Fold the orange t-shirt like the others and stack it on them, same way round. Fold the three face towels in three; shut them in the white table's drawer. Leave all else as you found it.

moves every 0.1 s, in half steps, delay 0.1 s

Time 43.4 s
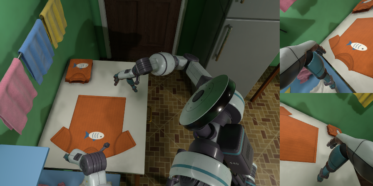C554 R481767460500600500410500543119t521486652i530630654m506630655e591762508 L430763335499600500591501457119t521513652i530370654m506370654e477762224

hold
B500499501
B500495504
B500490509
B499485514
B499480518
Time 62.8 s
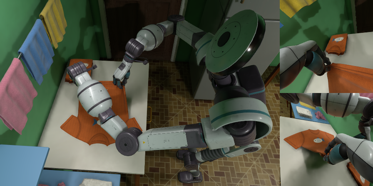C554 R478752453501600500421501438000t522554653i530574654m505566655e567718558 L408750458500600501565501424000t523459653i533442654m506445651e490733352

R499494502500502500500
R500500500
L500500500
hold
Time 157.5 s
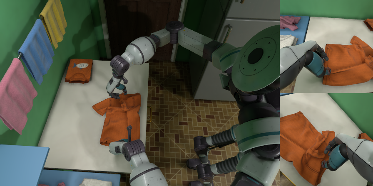C554 R475771447542591508411542483032t522532653i530584655m506584654e560709525 L478773367523581554593465512031t522468653i530417654m506416654e545723238

R500472500 L491476496
R500484500 L495486497
hold
hold
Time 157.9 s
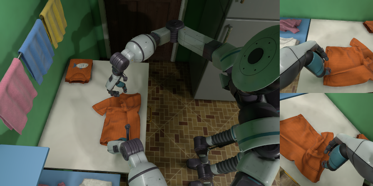C554 R474766447542591508411542483032t522532653i530584655m506584654e560707525 L477769366523581554593465512031t522468653i530417654m506416654e544721238

hold
R489500499499500502500i500501500m500501500 L493500504497502503500t500501500i500499500
R478498495498502507500 L484500509492506508500
R465500495499504511500 L474500513487508512500
R455502493499506513500 L469500515483510515500
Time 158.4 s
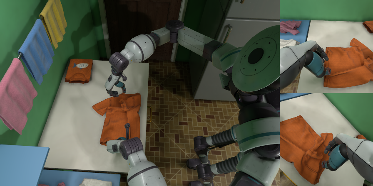C554 R471766446539592507410540483032t522532653i530584655m506584654e559707524 L475769367522584550595469511032t522469653i530416654m506416654e541721240

R448504491498506515500 L463502518479512516500e462490535
R444504490496506518500 L460504519477514516500e460486536
R444506490497508519500 L458504520478514518500
R443508488499508519500 L460506521477516516500
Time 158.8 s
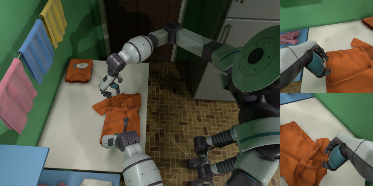C554 R461767444531595504406531486033t522532653i530585655m506585654e556708522 L467769370517591537598480506032t522469653i530416654m506416654e535719246

R443510486499508521500 L460508521477516516500
R441512487499508521500 L460510521477516516500
R443526486499510521500e485514483 L460522521477516514500
R443542486499510521500 L460532521476516513500
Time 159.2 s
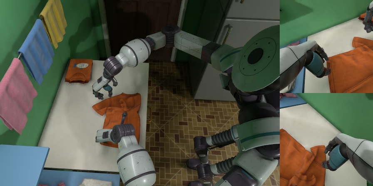C554 R447769441517599501402517492033t522532653i530585655m506585654e551712517 L457772374508598518600493496033t522469653i530416654m506416654e526718257

R446554485499508521500 L463538518480514511500
R453558486499508519500 L469540516482514511500e478502535
R466548488500506516500 L477536514486510508500
R475536492501506512500 L484524510489508507500
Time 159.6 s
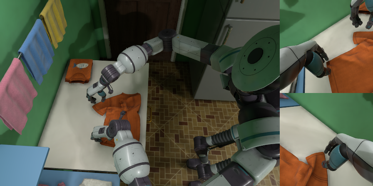C554 R437779439505600500400505498033t522532653i530585655m506585654e549717514 L451779377503600505599498487033t522469653i530416654m506416654e522718264

R487518497 L493512504
L498504501
hold
L500500500
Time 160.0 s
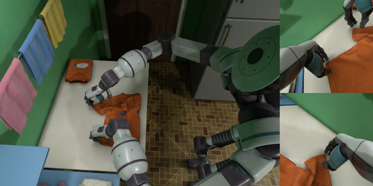C554 R433783438500600500400500501033t522532653i530585655m506585654e548720512 L448782378500600500599500484033t522469653i530416654m506416654e520719267

R500502500
R498504501 L498502501
R498508499 L496506501
R498512499 L494512500
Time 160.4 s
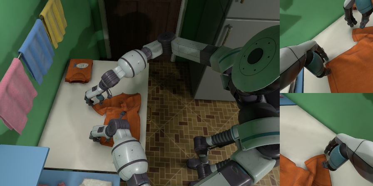C554 R433784438500600500400500501033t522532653i530585655m506585654e548720512 L448782378500600500599500484033t522469653i530416654m506416654e520719267

R498516499 L492516500
R496518501 L490518501
R496518501 L490516501
R498514501 L492512500
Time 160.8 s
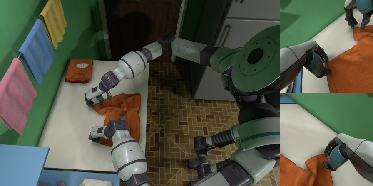C554 R433787438500600500400500501033t522532653i530585655m506585654e548721511 L446785378500600500599500484033t522469653i530416654m506416654e520720268

R498510501 L496508499
L498504501
hold
hold
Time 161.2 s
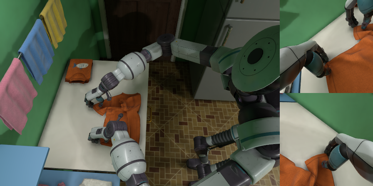C554 R432789438500600500400500501033t522532653i530585655m506585654e548722510 L445787378500600500599500484033t522469653i530416654m506416654e520722268

R500500500
hold
R500502500 L500502500
R500504500 L500504500
R500506500 L500506500
R500506500 L500506500
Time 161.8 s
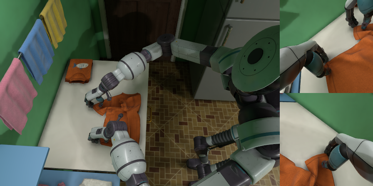C554 R432790438500600500400500501033t522532653i530585655m506585654e548723510 L445788378500600500599500484033t522469653i530416654m506416654e520722268

R500506500 L500506500
R500506500 L500508500
R500508500
R500508500 L500506500
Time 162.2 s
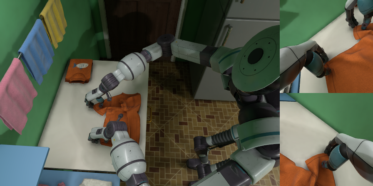C554 R432791438500600500400500501032t522532653i530585655m506585654e548723510 L445788378500600500599500484032t521469653i530416654m506416654e520722269

R500508500
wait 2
Rt500502500i500497500m500497500 Lt500496500i500502500m500503500
Rt500504500i500495500m500496500 Lt500495500i500504500m500504500
Rm500496500 Lt500495500m500504500
Rt500504500i500495500m500496500 Lt500495500i500504500m500504500
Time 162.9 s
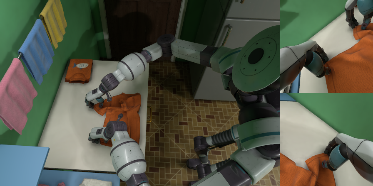C554 R433791438500600500400500501027t521534653i530581655m506582654e548723510 L445788378500600500599500484027t521466653i530418654m506419654e520722269

Rt500504500i500495500m500496500 Lt500495500i500504500m500504500
Ri500495500m500496500 Lt500495500m500504500
Rt500504500i500495500m500495500 Lt500495500i500504500m500505500
Rt500504500i500495500m500496500 Lt500495500i500504500m500504500
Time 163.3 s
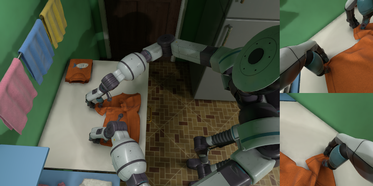C554 R433791438500600500400500501019t521537653i530576655m506577654e548723510 L445788378500600500599500484018t521462653i530422654m506423654e520722269

R498506501t501504500i500495500m500495500 Lt500495500i500504500m500505500
Rt501505500i500495500m500495500 L499508498t500494499i500504500m500505500
R498508501i500495500m500495500 Lt500494499i500504500m500505500
Rt500505500i500494500m500495500 Lt500494500i500504500m500505500
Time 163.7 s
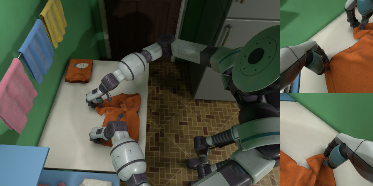C554 R433791438500600500400500501010t521541653i530570655m506572654e548723510 L445788378500600500599500484008t521457654i530427654m506429654e521722269

Rt500505500i500494500m500495500 L498506501i500504500m500505500
Rt500505500i500494499m500495500 Lt500496500i500505500m500505500
Rt500505500i500495499m500495500 Lt500494500i500505500m500505500
Rt500502500m500495500 L498508499t501498499i500506500m500505499
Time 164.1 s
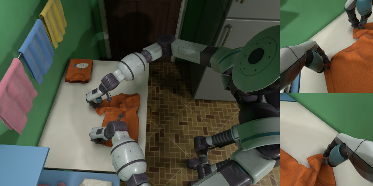C554 R432791438500600500400500501000t521545654i530564655m506565655e548723510 L445788378500600500599500484000t521453654i530432655m506435655e521722269

Rt501512496i499491497m500497498 Li500507499
Rt503523492i498484493m500494496 Lt501491497i500505498
R501506502t504531488i498479491m501492495 Lt502480494i500510496m500506497
R501506502 Lt503470490i499516493m501509495
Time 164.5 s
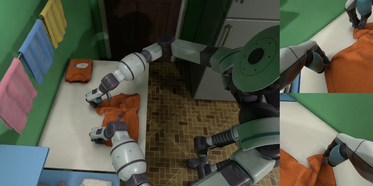C554 R432791438500600500400500501000t520546654i529563655m506561653e548723510 L445788378500600500599500484000t521454654i530435655m506437655e521722268

L500506500t503468487i499519491m501510494
R498508501
hold
Lt503470488i496518492
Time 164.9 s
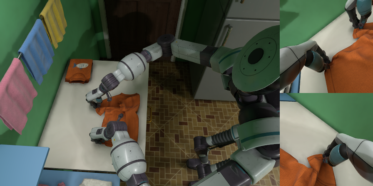C554 R433791438500600500400500501000t521546654i531562655m507562654e548723510 L445788378500600500599500484000t522450654i534435655m506436655e521722268

L498508501i495517492
hold
hold
Li498519492
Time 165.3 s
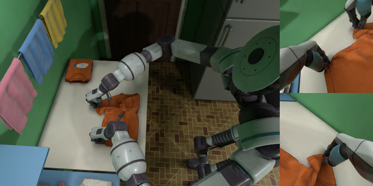C554 R433791438500600500400500501000t521546654i531562655m507562654e548723510 L445788378500600500599500484000t520450654i530434655m505436655e521722269

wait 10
R498504507 L497504497
R495502514 L495502495
R491496521 L490496494
R490492523 L488492495
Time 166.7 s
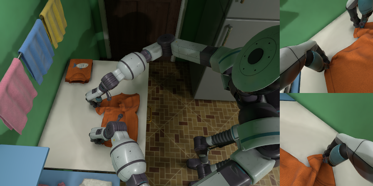C554 R432791439500600500400500501000t521546654i531562655m507562654e548723511 L445788378500600500599500484000t520450654i530434655m505436655e521722268

R486488526 L484490494
R482490527 L480490495
R476492525 L476492494
R473496522 L473498493
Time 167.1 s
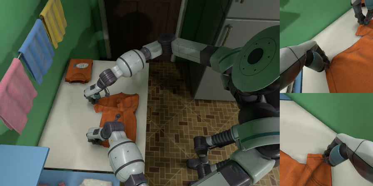C554 R428788446500600500400500501000t521546654i531562655m507562654e548721511 L440786376500600500599500484000t520450654i530434655m505436655e520721269

R470498520 L473500491
R470500518499502502500 L473500491
R469500516499504502500 L473500493e494490508
R467500517500504500500 L471500493
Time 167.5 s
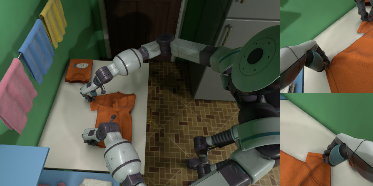C554 R422788449500600500400500502000t521546654i531562655m507562654e546721509 L435786375500600500599500484000t520450654i530434655m505436655e519720270

R466498513500504500500 L471500493
R466500511 L471502493
R465498509501504502500 L471500493
R465498509 L472498495
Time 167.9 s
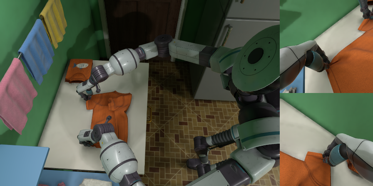C554 R415788452500600499400500504000t521546654i531562655m507562654e543720506 L429786373500600500599500484000t520450654i530434655m505436655e518719271

R469500506501504502500 L472500495
R469500506 L474500497
R474500503500504500500 L480500495
R482500503 L484500496
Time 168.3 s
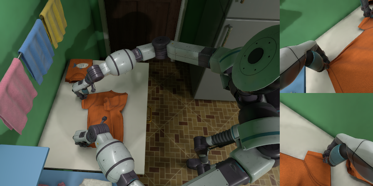C554 R408788453500600499400500507000t521546654i531562655m507562654e538720500 L423786372500600500599500484000t520450654i530434655m505436655e517719274

R492498502
hold
R500500500
hold
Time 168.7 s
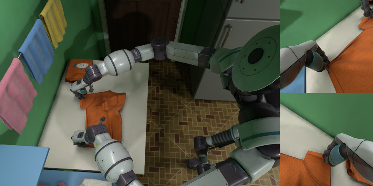C554 R407788453500600499400500507000t521546654i531562655m507562654e537720500 L422786372500600500599500484000t520450654i530434655m505436655e517719274

hold
hold
hold
R500490500 L500496500
R502480499 L501492502
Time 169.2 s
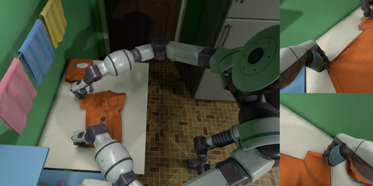C554 R407788453500600499400500507000t521546654i531562655m507562654e537720500 L422786372500600500599500484000t520450654i530434655m505436655e517719274

R504466499 L501486502
R508460500 L502484501499500498500e496486499
R512454499 L502482499e495484497
R516454500 L504482499
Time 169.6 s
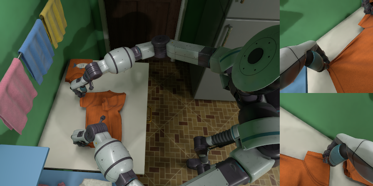C554 R408780453499600500400500507000t521546654i531562655m507562654e538716502 L422782372500600500599500484000t520450654i530434655m505436655e516717274

R522454498501500502500 L506486500501500502500
R528456497501498504500 L508484500500500506500
R535462499502496506500 L512486499500498508500
R539464498500496508500 L514486498502498508500
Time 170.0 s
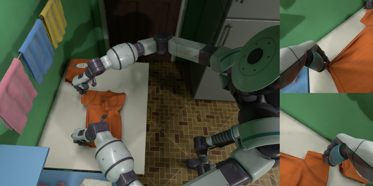C554 R414770453496600500400496506000t521546654i531562655m507562654e542713508 L424779372497600500599503484000t520450654i530434655m505436655e517716272

R543470497501496510500 L516490498503500510500
R547478496501496512500 L516494498501500510500
R551484497501496510500 L518496497501500512500
R551486499501496510500 L518496499501500512500
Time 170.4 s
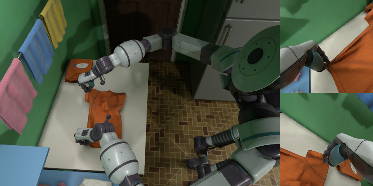C554 R422765452489599501401489504000t521546654i531562655m507562654e549713515 L427777372490600501598510484000t520450654i530434655m505436655e519717269

R551490499501496510500 L520498499501500512500
R553494498499498511500 L518498499503500510500e512504482
R553498498499498511500 L518500497503500510500e512504482
R553502498501496510500 L518502499501500512500e514508482
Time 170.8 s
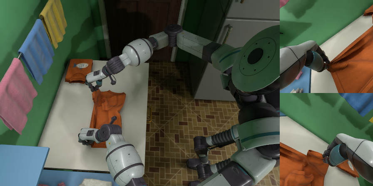C554 R434763452479598501402479501000t521546654i531561655m507562654e561713524 L431776372481598503597519485000t520450654i530434655m505436655e522719264

R551508499501496510500 L520508499501500512500
R551514499499496511500 L519508501503500510500
R549520499498496509500 L519510501503500510500
R548524500500496508500 L517510502501500510500
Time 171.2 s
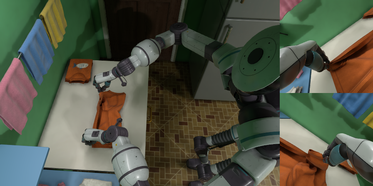C554 R443764451472596500404472499000t521546654i531561655m507562654e568714529 L434777372474597504595526485000t520450654i530434655m505436655e524721261

R545528498501496510500 L516512500501500510500
R541532499501496510500 L515510500501500510500
R535536499500496508500 L512512499502500508500
R529536499500496506500 L508510500502500508500
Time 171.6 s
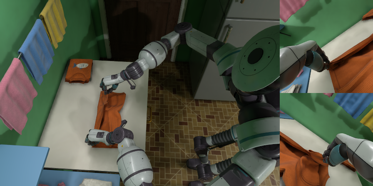C554 R452770451466594499406466496000t521546654i531561655m507562654e578717533 L437780372467594505593533485000t520450654i530434655m505436655e527725260

R520532499499496504500e526524503 L506510498502500506500
R512524499e525536500 L504508501
R506514500499498502500e516528498 L502504501501500502500
hold
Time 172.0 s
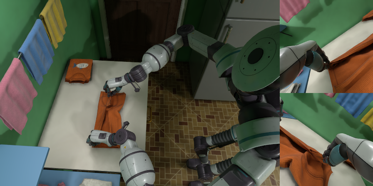C554 R456776451463593498407463494000t521546654i531561655m507562654e583722534 L438781372464593506592536485000t520450654i530434655m505436655e529728259

L500500500
hold
hold
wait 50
R502504499501500498500 L502502499499500498500
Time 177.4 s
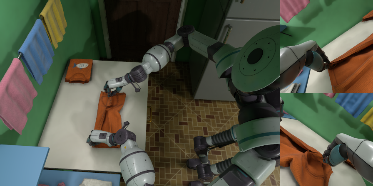C554 R456776451462593498408462494000t520546654i531561655m507562654e584723534 L438781372464593506592537486000t520450654i530434655m505436655e529728259

R502508499500500494500 L502504499499500496500
R504514499500500492500 L504506499498500494500
R504518499499500490500 L504510499498500492500
R505520497501500487500 L506512498497500490500e493486504
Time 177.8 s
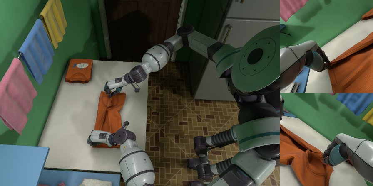C554 R457778451466594498406466494000t520546654i531561655m507562654e583723533 L439782372467594505593534485000t520450654i530434655m505436655e529728259

R504518499501500487500 L506510500499500488500e493486504
R502514499502500491500 L504506499499502490500
R502512501500500494500 L502506499
R502504499 L500502500499500498500
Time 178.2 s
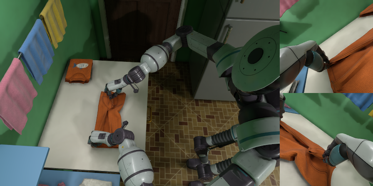C554 R458782450474597499404474494000t520547654i531561655m507562654e581723532 L440785372474596504595527484000t520450654i530434655m505436655e527726259

hold
hold
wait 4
Rt504528489i497482492m500493496 Lt504472489i499518492m501510495
Rt503516494i498497499m499501499 Lt503485493i500508495m501501497
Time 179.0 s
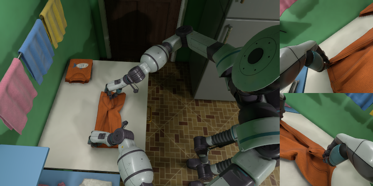C554 R458782450474597498404474494000t521546654i532561654m507562654e581723532 L440785372474596504595526484000t520450654i529434655m505436655e527726260

Rt501498498i499511500m499512500 Lt502505498i500493499m500489499
Rt501488500i497519501m500515501 Lt502516500i501485501m501485500
Rt502484500i498519499m500515500 Lt501518501i500485500m500485500
Rt501488501i499514500m500511501
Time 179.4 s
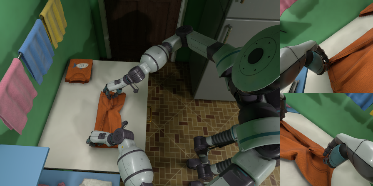C554 R458782450474597498404474494018t521538653i530577655m506576654e581723532 L440785372474596504595526484020t521462653i530421655m506422654e527726260

Rt500496501i500506500 Lt500504500i500497499m500496500
Ri500501500
Rt500501500i500499500
hold
hold
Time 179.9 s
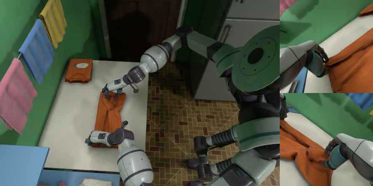C554 R458782450474597498404474494027t522534653i530582655m506582655e581723532 L440785372474596504595526484028t521466653i530418654m506418654e527726260

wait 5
R500490500 L501488498
R502476499 L503476495
R504460501 L504460493
R507452502 L506454492e498474486
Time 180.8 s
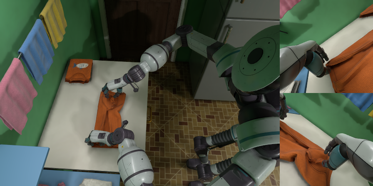C554 R458778450474597498404474494027t522534653i530582655m506582655e581721533 L441780371474596504595526484028t521466653i530418654m506418654e528724258

R509444504 L510446491e498468486
R511440503 L512444493e498468486
R513440511501500496500 L514444492499504496500
R517444516500500492500 L517450493498506492500
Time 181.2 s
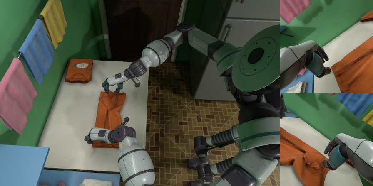C554 R460767451474597499404474494027t522534653i530582655m506582655e582717535 L443770369474596504595526484028t521466653i530418654m506418654e527719256

R518446522501498489500m500499500 L519450493497510488500
R520450528500496485500 L521456494496514485500
R519456532500496484500 L519462495496516485500
R518462530500498484500 L518468497498516484500
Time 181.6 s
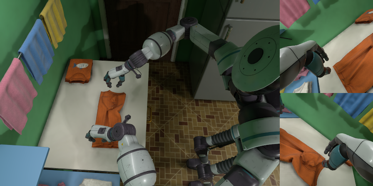C554 R465757456482598499402482492027t522534653i530582655m506582655e585710538 L447760368482598504595518476028t521466653i530418654m506418654e528712252

R515470527501498487500 L514476498498512486500e498468492
R511480520501498489500 L512484499497510488500
R507490511 L506492500
L502498499
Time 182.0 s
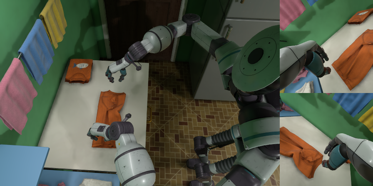C554 R468751462491600499401491490027t522534653i530582655m506582655e587705540 L451756368491600502594509467028t521466653i530418654m506418654e527706251

R500500500
hold
hold
B502496500
B505490500
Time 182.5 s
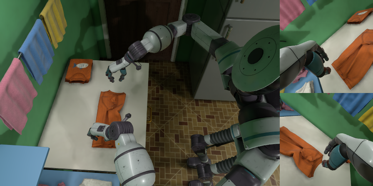C554 R468751462491600499401491491027t522534653i530582655m506582655e587705540 L451756368492600503594509467028t521466653i530418654m506418654e527705251

B509482500
B512475500
R498504507 B515470500
B516467500
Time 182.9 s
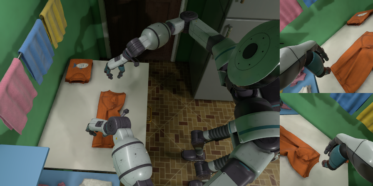C554 R464751472491600500401491491027t522534653i530582655m506582655e583705550 L447756378492600503594509467028t521466653i530418654m506418654e523706261

B517466500
B517467501
B516469501
B513473500
